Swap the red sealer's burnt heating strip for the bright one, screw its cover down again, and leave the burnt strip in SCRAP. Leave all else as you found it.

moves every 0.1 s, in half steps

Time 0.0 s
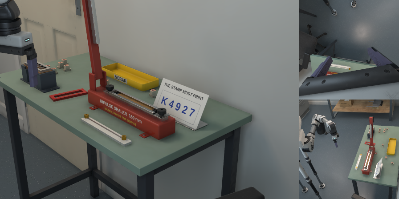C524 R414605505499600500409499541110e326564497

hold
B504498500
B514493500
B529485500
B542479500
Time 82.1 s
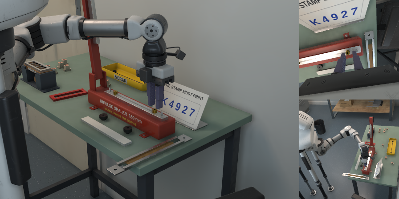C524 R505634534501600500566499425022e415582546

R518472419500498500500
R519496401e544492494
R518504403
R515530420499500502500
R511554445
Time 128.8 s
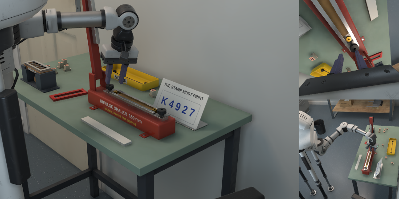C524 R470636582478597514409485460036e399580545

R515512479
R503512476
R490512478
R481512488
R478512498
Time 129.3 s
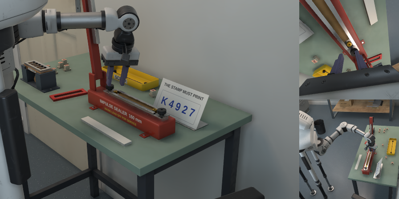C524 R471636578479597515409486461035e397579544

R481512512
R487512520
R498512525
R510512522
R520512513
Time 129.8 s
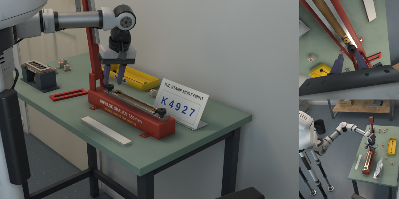C524 R469636581478597514409485460036e397580544

R525512502
R522512488
R515512479
R503512476
R492512479
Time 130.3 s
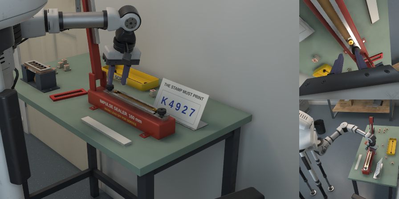C524 R472636580478596515409485461036e399580545

R481512488
R478512498
R481512512
R487512520
R500512523
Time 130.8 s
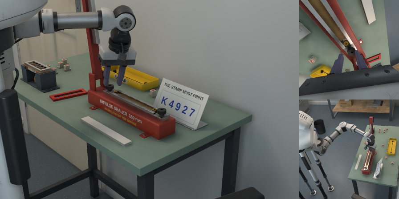C524 R469636579479597514409486461036e395580544

R510512522
R511512516
hold
hold
hold
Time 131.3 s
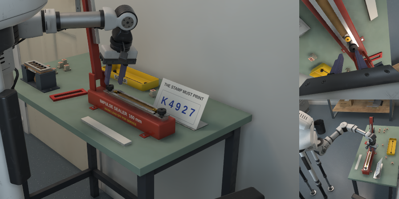C524 R470637582478597514409485460036e398580545

R503512502
R512512500
R520512498
R521512489
R516512482
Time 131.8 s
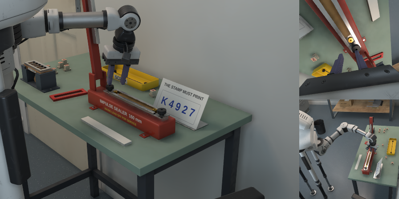C524 R472637581478596514409485460036e399580545

R505512477
R495512478
R485512483
R479512492
R479512503
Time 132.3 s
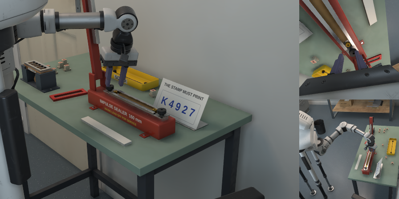C524 R471637578479597515409486461035e397579544

R483512515
R493512522
R503512525
R514512518
R521512511
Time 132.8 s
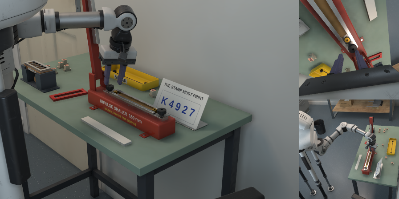C524 R470637582478597514409485460036e397580544

R524512499
R521512489
R514512481
R508512476
R504512482
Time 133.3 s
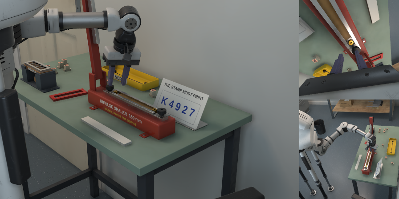C524 R473637579478596515409485461035e399579545

hold
R501512494
hold
R500500500500500500500
R500500500500496500500
R498496499499492497500
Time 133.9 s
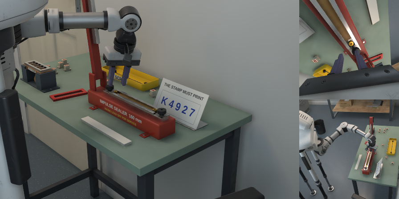C524 R473637579478596515410486459035e399579545

R493496493495470492500
R486496492492438486500
R485498490491416480500
R485498490493408477500
R485498493499408476500
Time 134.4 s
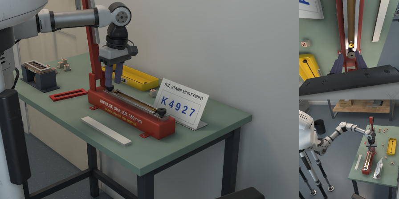C524 R470636577486599501440493420035e394581544

R484500495503408476500
R488506497503426480500
R492516497502454489500
R498518499500480496500
hold
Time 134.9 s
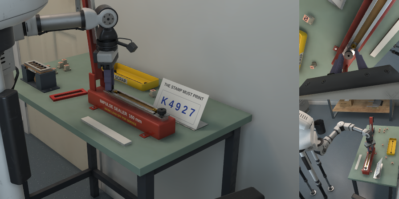C524 R467638576500600500489500401035e384583542

R500504500
R500500500500500500500
hold
R500500500500500500480
hold
hold
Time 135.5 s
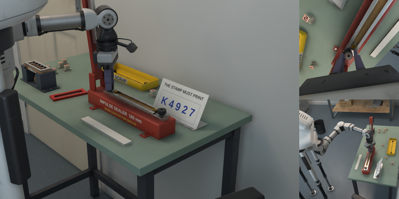C524 R467638576500600500489500401028e384583542

hold
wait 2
R499500497500504500500
R499500497500522500500
R499500497500540500500
R499500497500552500500
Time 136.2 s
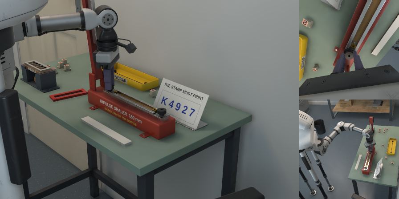C524 R467638577500600500477500403024e384584542

R499500497500550500500
R499500497500540500500
R500500500500486500500
hold
hold
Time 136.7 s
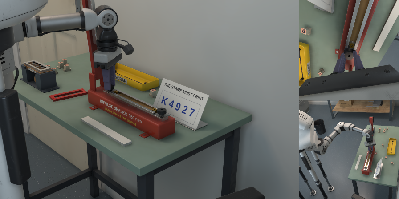C524 R467638577500600500466500406024e384584542

hold
hold
R500500500500516500500
R500500500500532500500
R500500500500528500500
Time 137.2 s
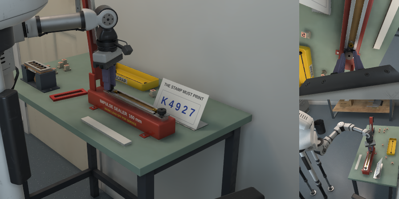C524 R467638577500600500457500410024e384585542

hold
hold
R500500500500504500512
hold
hold
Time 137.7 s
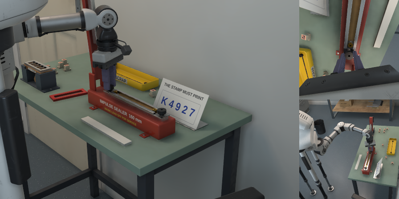C524 R467638577500600500453500412024e384585542

hold
hold
hold
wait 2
R500480500
R503462495
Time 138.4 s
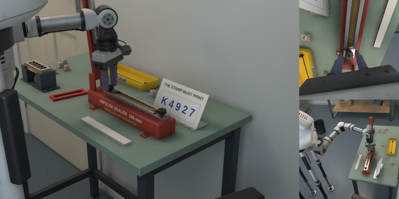C524 R467638576500600500452500412036e384584542

R518456476
R530462453500500500540
R519462432500500500540
R499454422500500500540
R481450417500500500540
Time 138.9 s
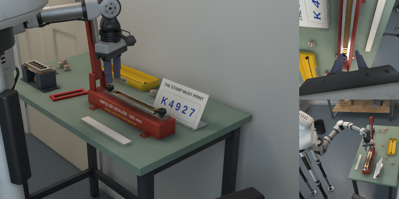C524 R471626564501600500452500412036e384578541

R475448416500500500540
R472448416499500502540
R471448418499500502540
R471448418497500501540
R473452422498500499530
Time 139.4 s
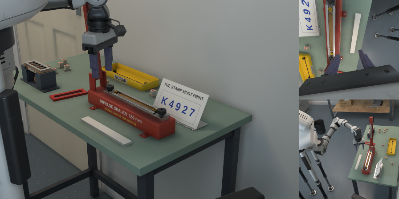C524 R465613543500600500452501413065e376570535

R482468449
hold
R498498499
hold
hold
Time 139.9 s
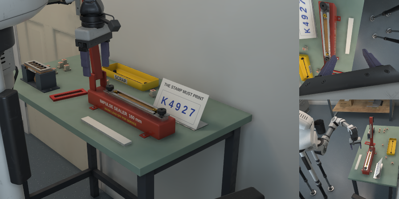C524 R463609537501600500452500412080e374568533

hold
hold
hold
hold
hold
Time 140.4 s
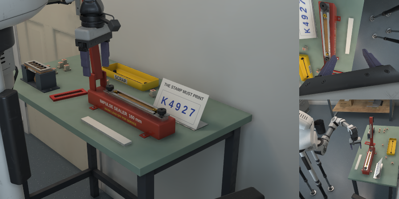C524 R463609537501600500452500412080e374568533

hold
hold
hold
hold
hold
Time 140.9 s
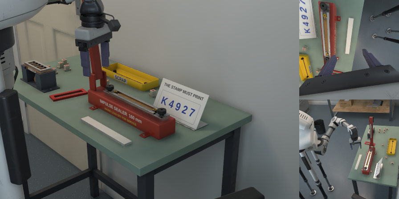C524 R463609537501600500452500412080e374568533

done
